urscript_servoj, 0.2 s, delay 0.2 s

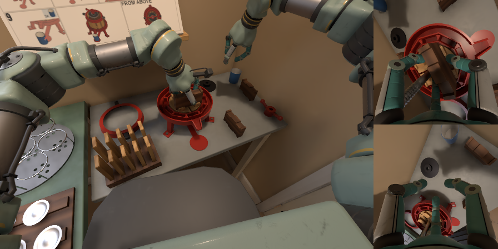R joints 109 42 -104 72 -109 87 -7, 665 -313 210, 36 7 -93, -91 -19 -37, 41, tips 0 -29 146, 25 14 147, -25 15 147. L joints 94 9 -86 92 -123 85 -111, 527 -114 152, 23 -36 -91, -97 -19 -17, 47, tips 0 32 146, 27 -16 146, -28 -16 146. Torso joints 253. Base. Head -11 51. Camera 101 -17 523, 61 -12 -78, -19 -98 0
servoj([1.9069, 0.7271, -1.8105, 1.2579, -1.8937, 1.5158, -0.1267]) # right
rq_move(181) # right
set_thumb([0.000, -0.029, 0.146]) # right
set_index([0.025, 0.014, 0.147]) # right
set_middle([-0.025, 0.015, 0.147]) # right
servoj([1.6367, 0.1553, -1.5000, 1.6057, -2.1409, 1.4905, -1.9355]) # left
rq_move(170) # left
set_thumb([0.000, 0.032, 0.146]) # left
set_index([0.027, -0.016, 0.146]) # left
set_middle([-0.028, -0.016, 0.146]) # left
set_torso([0.253])
set_base([0.000, 0.000, 0.0000])
set_head([-0.1946, 0.8915])

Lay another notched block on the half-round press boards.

set_index([0.025, 0.015, 0.147]) # right
servoj([1.6412, 0.1636, -1.5039, 1.6351, -2.1722, 1.4934, -1.8825]) # left
set_index([0.028, -0.016, 0.147]) # left
